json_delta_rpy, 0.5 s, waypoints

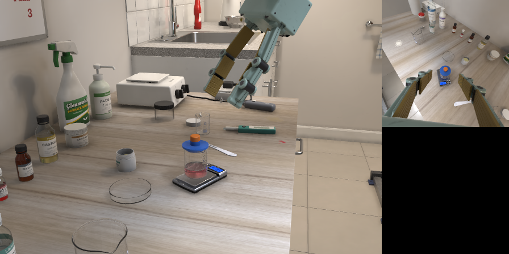R 787 245 200, 43 39 -82, 67 -75 0, 90. Camera 639 1021 404, 26 -90 -34, -96 -27 -1

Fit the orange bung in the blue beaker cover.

{"done": true}
